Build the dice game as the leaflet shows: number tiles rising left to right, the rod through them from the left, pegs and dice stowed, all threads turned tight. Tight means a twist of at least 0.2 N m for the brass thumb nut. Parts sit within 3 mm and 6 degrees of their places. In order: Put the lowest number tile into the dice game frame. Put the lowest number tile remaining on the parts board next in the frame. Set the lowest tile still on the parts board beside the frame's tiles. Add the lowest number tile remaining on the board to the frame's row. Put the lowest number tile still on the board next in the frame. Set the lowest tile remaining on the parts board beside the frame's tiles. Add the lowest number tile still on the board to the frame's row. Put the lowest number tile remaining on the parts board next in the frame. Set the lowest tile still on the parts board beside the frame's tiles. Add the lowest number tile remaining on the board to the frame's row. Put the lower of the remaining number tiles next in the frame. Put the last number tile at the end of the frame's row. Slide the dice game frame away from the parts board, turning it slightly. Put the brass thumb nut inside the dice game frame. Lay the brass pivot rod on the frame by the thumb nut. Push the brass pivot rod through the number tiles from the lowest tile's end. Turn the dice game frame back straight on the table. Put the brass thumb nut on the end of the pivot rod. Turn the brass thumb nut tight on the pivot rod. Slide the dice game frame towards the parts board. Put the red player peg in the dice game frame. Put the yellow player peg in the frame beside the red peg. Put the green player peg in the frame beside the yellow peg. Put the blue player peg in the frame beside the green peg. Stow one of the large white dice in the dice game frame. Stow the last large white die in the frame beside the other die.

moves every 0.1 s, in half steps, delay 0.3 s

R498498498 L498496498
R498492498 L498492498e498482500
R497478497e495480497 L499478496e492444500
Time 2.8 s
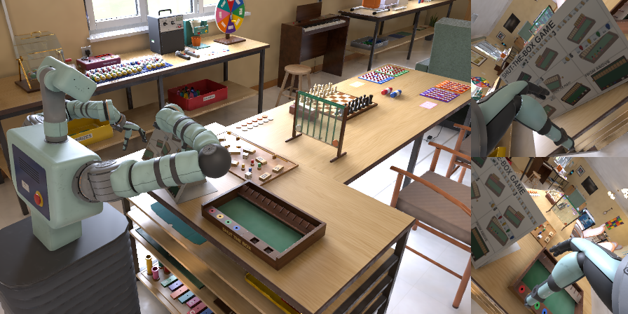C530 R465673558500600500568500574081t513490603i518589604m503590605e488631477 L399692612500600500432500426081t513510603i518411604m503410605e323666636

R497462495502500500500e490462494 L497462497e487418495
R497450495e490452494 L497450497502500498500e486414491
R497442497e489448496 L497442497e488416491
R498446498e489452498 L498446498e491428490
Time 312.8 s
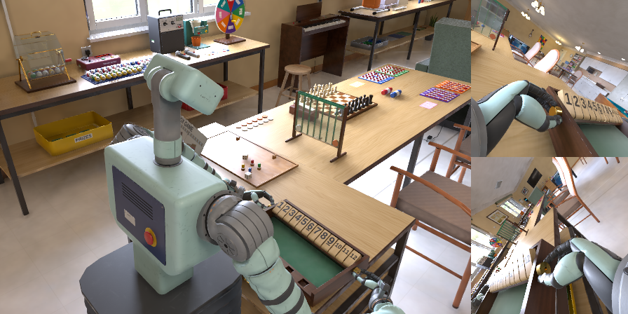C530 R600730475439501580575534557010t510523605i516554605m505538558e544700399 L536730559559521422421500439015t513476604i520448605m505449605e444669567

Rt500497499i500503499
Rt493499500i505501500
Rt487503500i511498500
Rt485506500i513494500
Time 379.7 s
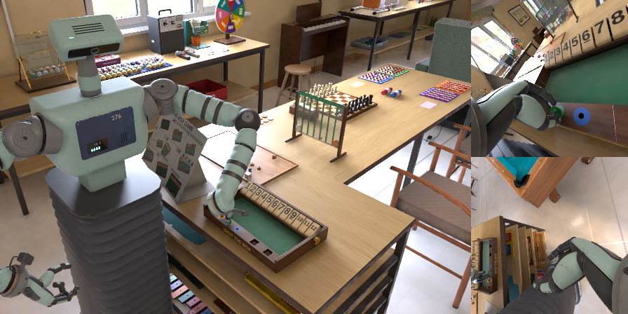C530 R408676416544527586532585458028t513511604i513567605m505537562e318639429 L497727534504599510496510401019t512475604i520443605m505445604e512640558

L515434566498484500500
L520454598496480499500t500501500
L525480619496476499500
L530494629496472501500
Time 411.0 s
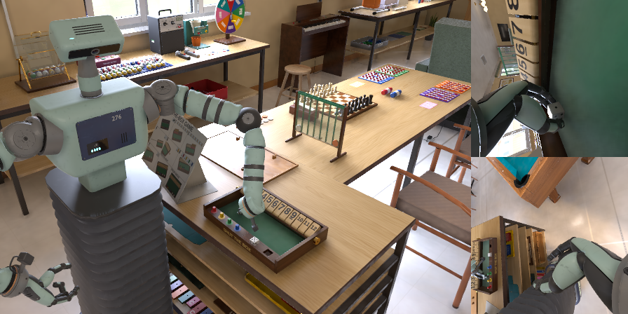C530 R408676416544527586532585458028t513511604i513567605m505537562e318639429 L511734558447571546435500424029t513481605i520440606m505439605e513640562

Lt500494498i499504498m500501499
Lt501489497i499506498m500503498
Lt501486496i499507498m500505498
hold
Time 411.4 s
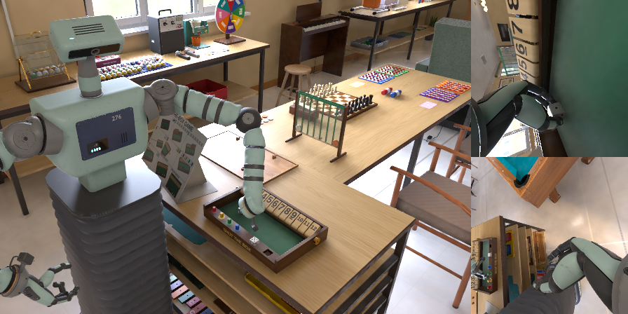C530 R408676416544527586532585458028t513511604i513567605m505537562e318639429 L511734558447571546435500424022t513478605i520444606m505444605e513640562

hold
L500488500496498491500
L500478498491492478500
L501478494485486462500
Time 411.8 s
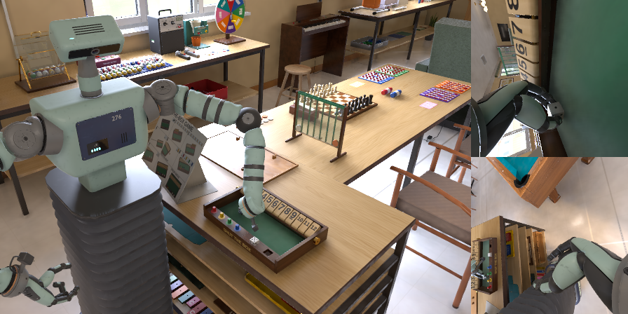C530 R408676416544527586532585458028t513511604i513567605m505537562e318639429 L511734558447571546435500424019t513476604i520445605m506444604e513640562

L500484490480480449500
L498488490478478441500
L498492490478478441500
L497494488478478441500e500510518
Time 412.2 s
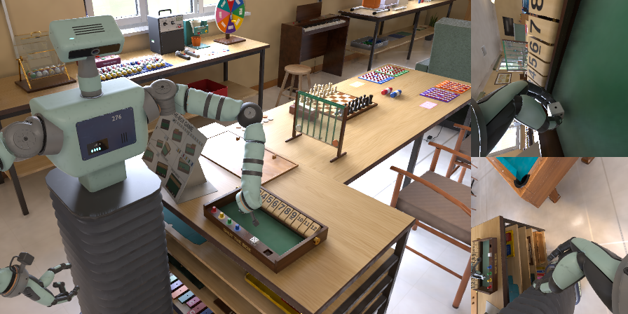C530 R408676416544527586532585458028t513511604i513567605m505537562e318639429 L512731557457582538440506420019t512476604i520445605m506444604e514636566

L497496488478478441500e498518511
L497500488476478442500e496518493
L497502486476478440500e496516474
L497502488478478439500t503488497i499508498e493514452
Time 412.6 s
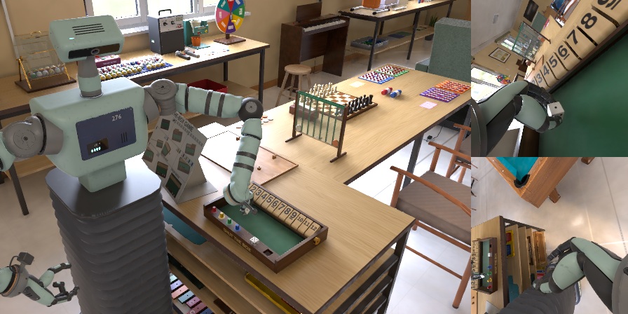C530 R408676416544527586532585458028t513511604i513567605m505537562e318639429 L513730553494598519459515410019t512476604i520445605m506444604e515635571

L497504486478478441500e487516435
L499506486479478443500e483520436
L499510488480480447500e480528441
L500514492485486462500e481528455
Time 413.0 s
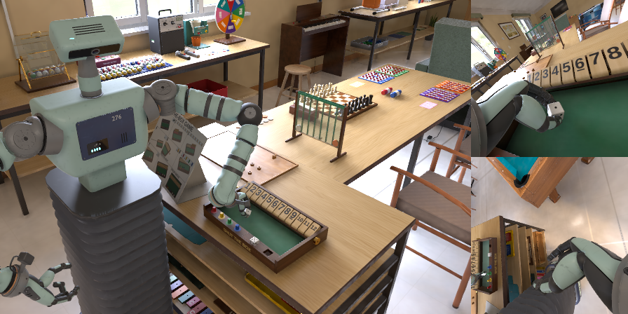C530 R408676416544527586532585458028t513511604i513567605m505537562e318639429 L514731550537593504481512403019t513476604i520445605m506444604e514639566

L499516496491492479500e485524473
L500510500496496491500
hold
hold
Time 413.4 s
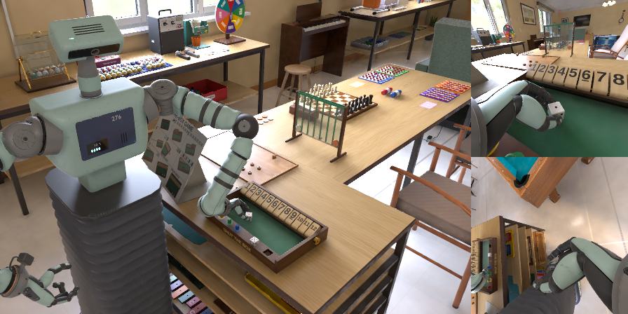C530 R407676416544527586532585458028t513511604i513567605m505537562e318639429 L515733547568573500497502400019t513476604i520445605m506444604e510644553

L498498502
Lt501491498i499506499m499504499
L498500502t500497500i500502500m500501500
Lt500501500i500499500m500499500
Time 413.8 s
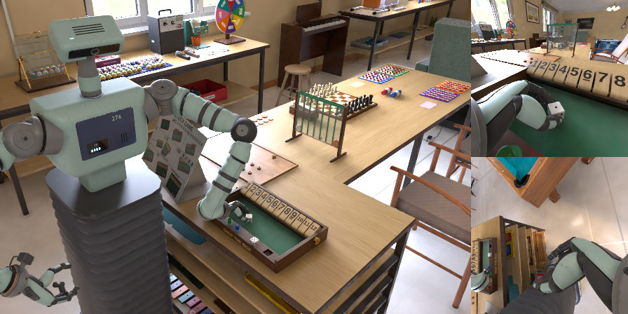C530 R408676416544527586532585458028t513511604i513567605m505537562e318639429 L515734546571570500499500400019t513476604i520445605m506444604e509646552

Lt500501500i500499500m500498500
L500498502t500501500i500498500m500498500
Lt500502500i500498500m500497500
Lt500506500i500494500m500494500
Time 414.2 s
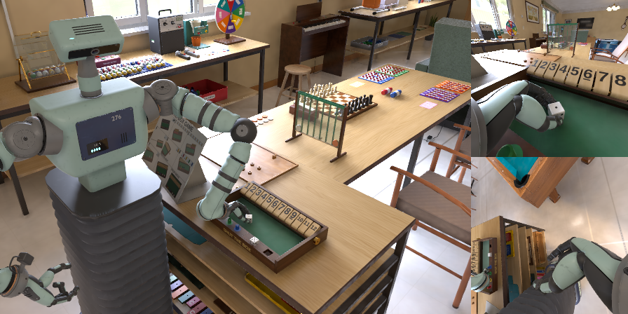C530 R407676416544527586532585458028t513511604i513567605m505537562e318639429 L515734546571570500499500400022t513478605i521444606m506443605e509646552

Lm500496500
hold
hold
Lm500499501
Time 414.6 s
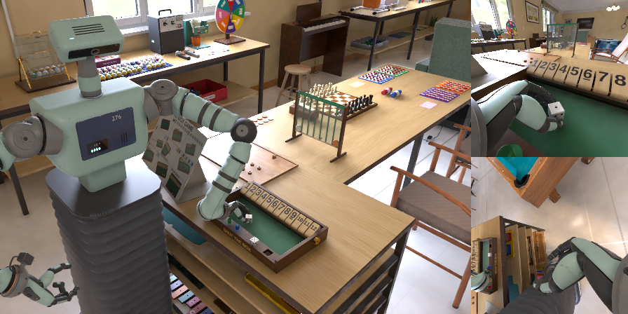C530 R408676416544527586532585458028t513511604i513567605m505537562e318639429 L515734546571571500499500400030t513482605i521439606m506438605e509646552

hold
Lm500499500
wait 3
L500498502501500504500
L502496502501500520500
L507492503499500541500
L511490504500500564500
L513490503501500578500
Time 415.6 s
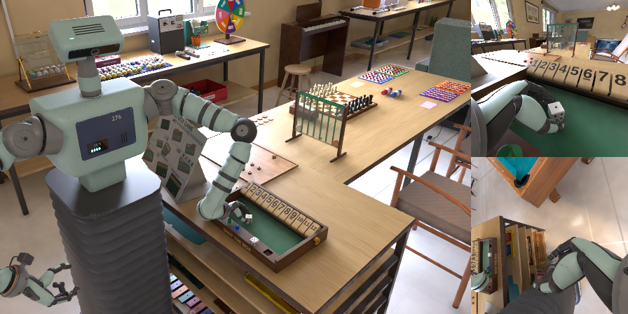C530 R408676416544527586532585458028t513511604i513567605m505537562e318639429 L515734546570571500499501400035t513484604i521437606m506436605e509646552

L515492501500500582500
L515494501498500582500
L516496500498500582500
L516498500500500582500
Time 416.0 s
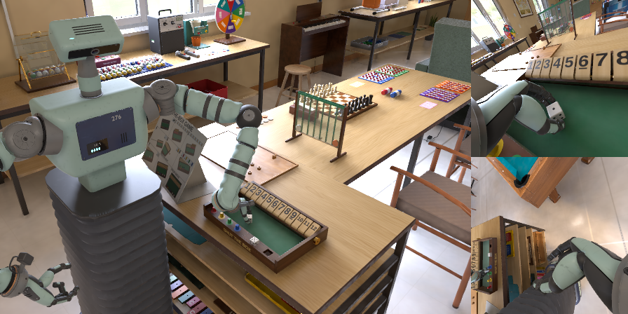C530 R407676416544527586532585458028t513511604i513567605m505537562e318639429 L515734547533594501499501400035t513484604i521437606m506436605e514637565

L513502503500500580500
L511504502499500576500
L508504500499502560500
L504502499497502542500
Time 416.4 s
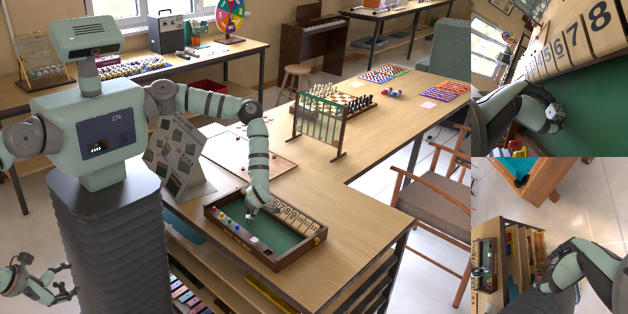C530 R408676416544527586532585457028t513511604i513567605m505537562e318639429 L517734547471596501499501400035t513484604i521437606m506436605e515637569

L500498502499500521500
L498498502
L498498502500502500500
hold
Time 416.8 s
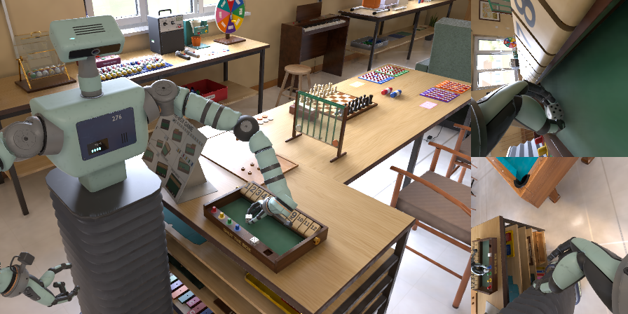C530 R408676416544527586532585458028t513511604i513567605m505537562e318639429 L518734546431572501499500400035t513484604i521437606m506436605e511648558

hold
Lt499497500i499504500m500503500
Lt499495500i499506500m500508500
Li500506500m500510500
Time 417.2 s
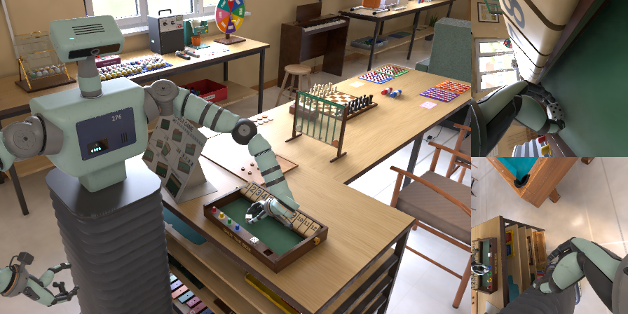C530 R408676416544527586532585458028t513511604i513567605m505537562e318639429 L518734546429571501499500400035t513484604i521437606m506436605e510649557

Lt500496500i500506500m500505500
Lt500496500m500504500
Lt501500500i500502500m500501500
Lt501495499i500503499m499503499
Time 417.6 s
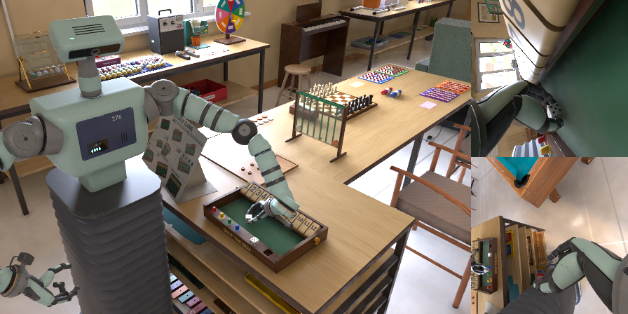C530 R408676416544527586532585458028t513511604i513567605m505537562e318639429 L518734546429571501499500400024t512480604i520443606m506444605e510649557

Lt501490497i499505498m499505498
Lt501486497i499506498m499506498
Li499506498m500506498
L498496502500500498500t501487497i499507498m500507498
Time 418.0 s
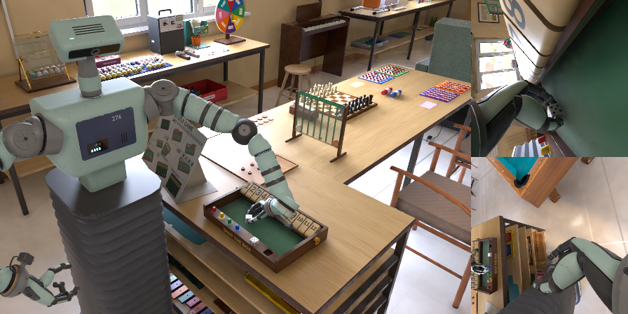C530 R408676416544527586532585458028t513511604i513567605m505537562e318639429 L518734546429571501499500400021t513479604i520446606m505445605e510649557

L497486503498500490500
L497476503499500480500t500487496
L493478504499500461500
L490482502496500446500
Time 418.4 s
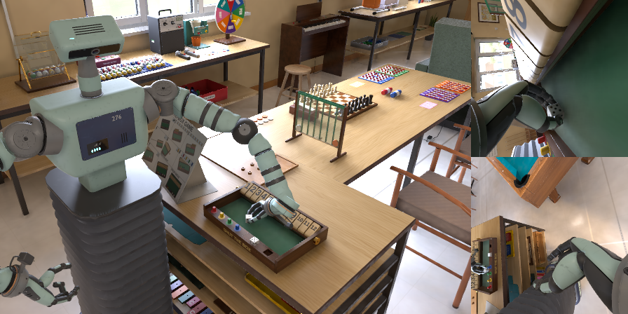C530 R408676416544527586532585458028t513511604i513567605m505537562e318639429 L518734546430572501499500400019t513478604i520446605m505446605e510649558

L488486501494500440500
L488490501496498437500
L488492501496498437500e503484522
L486494501496498437500e501492506
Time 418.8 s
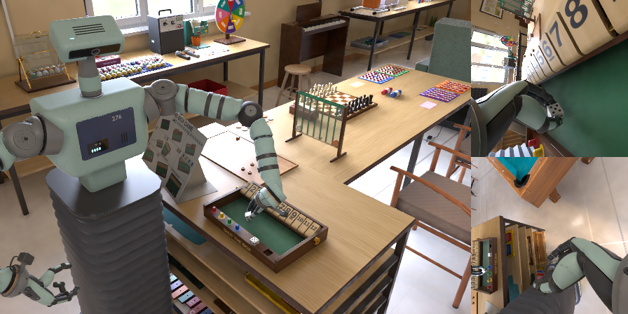C530 R408676416544527586532585458028t513511604i513567605m505537562e318639429 L517730547458591500498499400019t512478604i520446605m505446605e515637567

L486498503496498437500e499500488
L488500503498498439500
L488502503498498437500
L488506503496500437500
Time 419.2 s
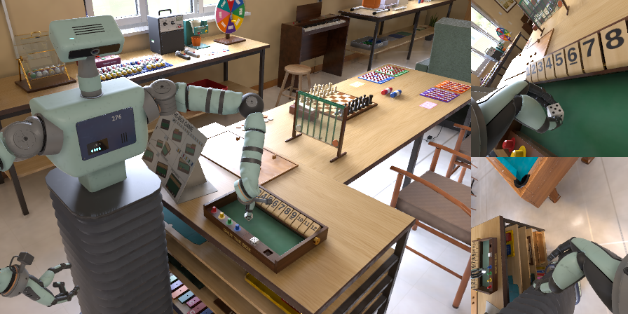C530 R408676416544527586532585458028t513511604i513567605m505537562e318639429 L516730546505600496497497400019t512478604i520446605m505446605e516631572

L488508501496500439500
L490510502498498445500
L495514503497498462500
L497516503499500480500
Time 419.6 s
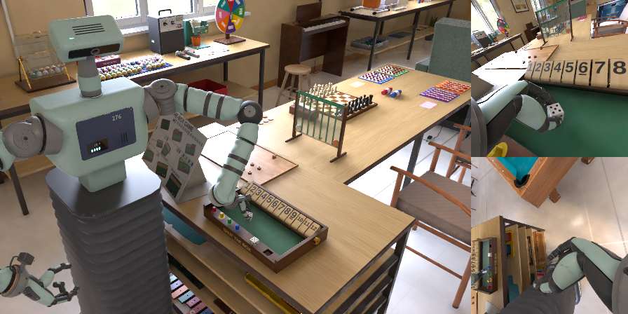C530 R408676416544527586532585458028t513511604i513567605m505537562e318639429 L515731547550586494495496400019t512478604i520446605m505446605e514635564

L498510502500500492500
hold
hold
L500498502500500500500t501491498i500505499m500505498
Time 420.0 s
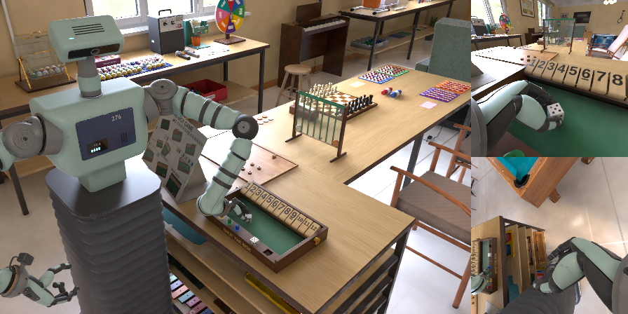C530 R408676416544527586532585458028t513511604i513567605m505537562e318639429 L515734546570571493495496400019t512478604i520446605m505446605e511644554

L500500502t500497499i500502499m500502499
Lt500501500i500499500m500499500
Lt500501500i500498500
Lt500501500i500498500m500498500
Lt500502500i500497500m500497500
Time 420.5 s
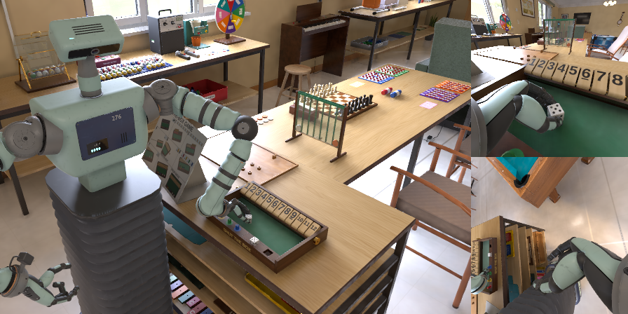C530 R407676416544527586532585458028t513511604i513567605m505537562e318639429 L515734546570571493495496400020t512479604i520446605m505446605e510644553

Lt500505500i500494500m500493500
Lt500505500i500493500m500493500
Lt501503500
hold
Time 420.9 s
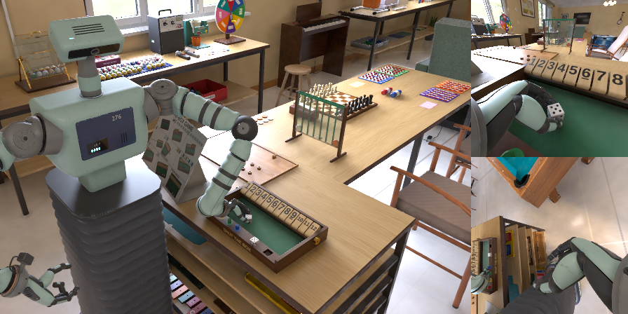C530 R408676416544527586532585458028t513511604i513567605m505537562e318639429 L515734546570571493495496400024t512481604i520444605m505443605e510644553

hold
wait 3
L498498502500500502500
L500494502502500516500
L504490501504502534500
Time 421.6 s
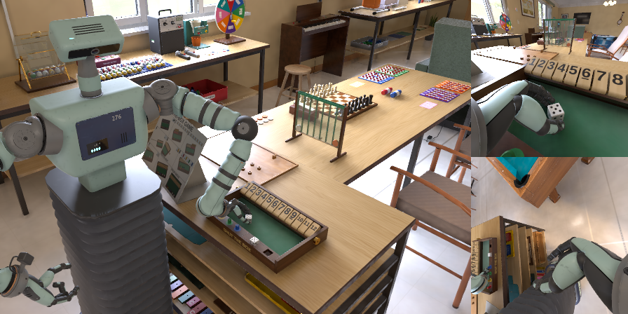C530 R408676416544527586532585458028t513511604i513567605m505537562e318639429 L515734546570571493495496400036t513485604i520437605m505436605e510644553

L509488502506502552500
L511488502507502564500
L510490500505502569500
L510492500505500565500
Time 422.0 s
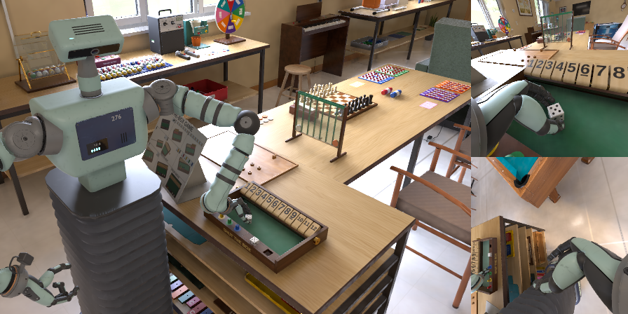C530 R407676416544527586532585458028t513511604i513567605m505537562e318639429 L515733546556583495495497400036t513485604i520437605m505437605e512641557

L508496500505500548500
L506496499503502532500
L502496500500502518500
hold
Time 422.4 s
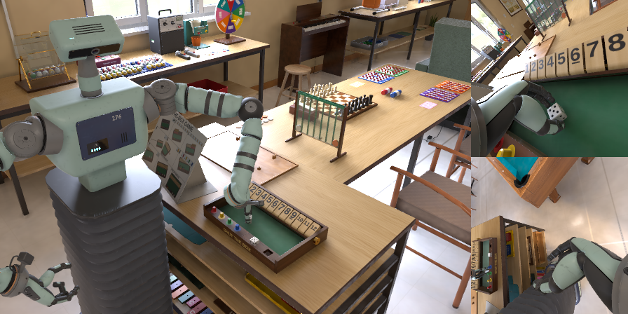C530 R408676416544527586532585458028t513511604i513567605m505537562e318639429 L516732546511599499496499400036t513485604i520437605m505437605e515634568

hold
hold
hold
L501498504
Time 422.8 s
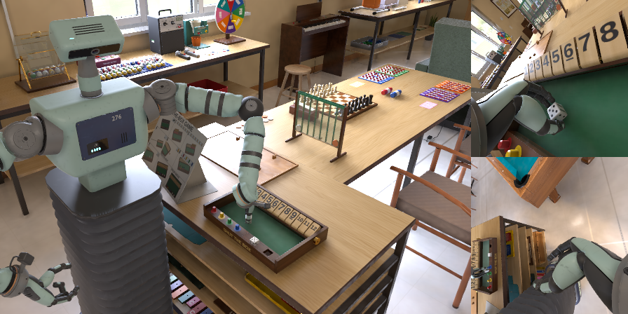C530 R408676416544527586532585458028t513511604i513567605m505537562e318639429 L516732546500600500495499400036t513485604i520437605m505437605e515633569

L501500504
hold
hold
hold
Lt500495500i500505500m500505500
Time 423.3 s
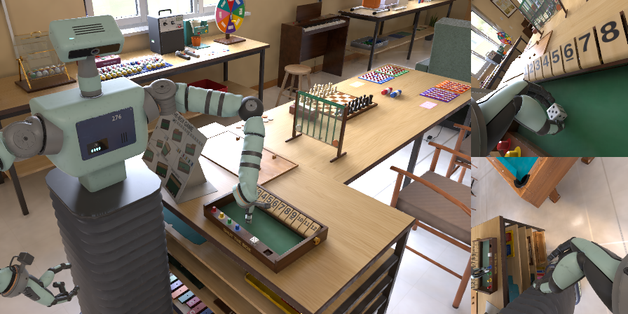C530 R408676416544527586532585458028t513511604i513567605m505537562e318639429 L516733546500600500495500400036t513485604i520437605m505437605e515633569

Li500510500
Lt500495500i500505500m500505500
Lt500496500i500505500m500505500
Lt500496500m500505500
hold
Lt500498499m500501499
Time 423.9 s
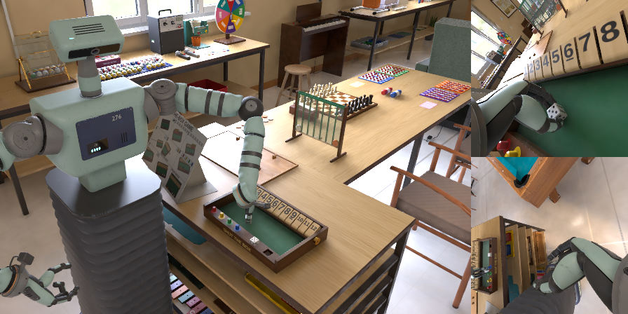C530 R408676416544527586532585458028t513511604i513567605m505537562e318639429 L516733546500600500495500400025t513480604i520444605m505441605e515633569

Lt500494498i499503499m500502498
Lt501490498i499505499m500504498
Lt501490498
L498486502t501490498i499505499m500505499
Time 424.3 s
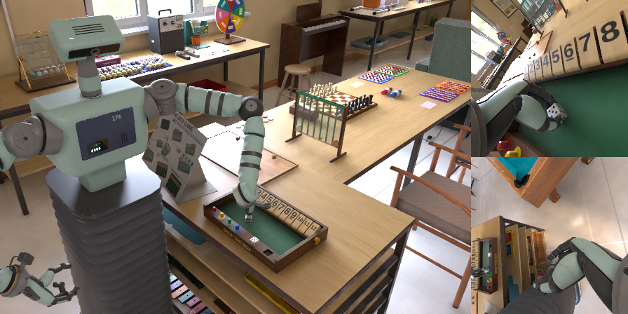C530 R408676416544527586532585458028t513511604i513567605m505537562e318639429 L516733546500600500495500400022t513479604i520445606m505444605e515633569

L498468502i499506498
L502444491500506500500m499506498
L507420476502520500500
L515422447502534500500
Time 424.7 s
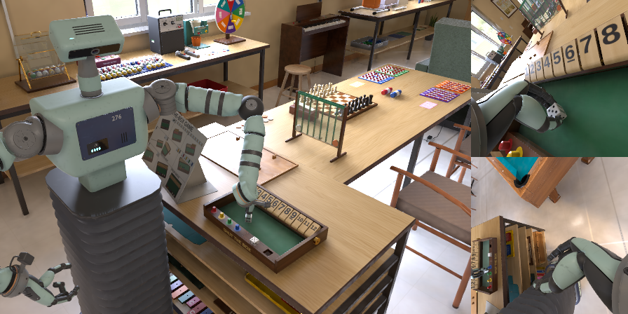C530 R408676416544527586532585458028t513511604i513567605m505537562e318639429 L516731546500600500495500400020t513477604i520445606m506445605e515632569

L523446415500542500500
L531468392500550500500
L533482384502554500500
L533494384500552500500
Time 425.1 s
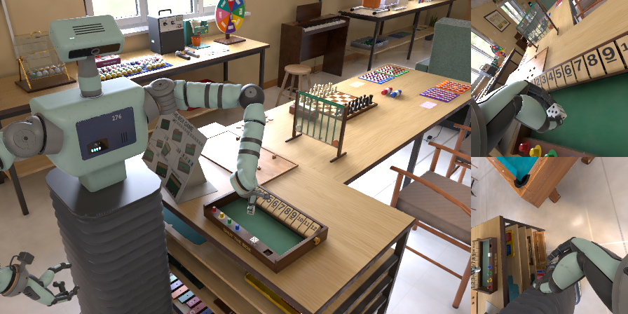C530 R408676416544527586532585457028t513511604i513567605m505537562e318639429 L519716537500600500476500403020t513478604i520446605m505445605e515622568

L532502388498550498500
L528516405498544498500
L521532432498534498500m500504499
L513540458498522498500
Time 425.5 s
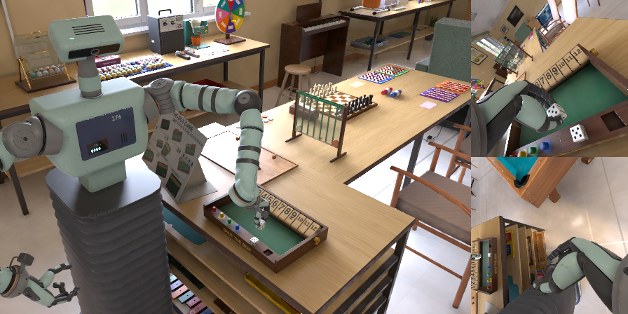C530 R408676416544527586532585458028t513511604i513567605m505537562e318639429 L526713512499600501441500419020t513478604i520446605m505446605e511620550

L506538482498512498500
L503528495
L500512502
hold
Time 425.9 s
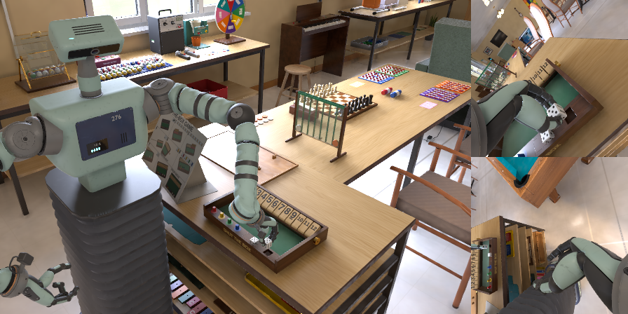C530 R407676416544527586532585458028t513511604i513567605m505537562e317639429 L530721498500600501425500434020t513478604i520446605m505445605e507627538

hold
Lt500489498
L501500506492500502500
L506504509478496503500
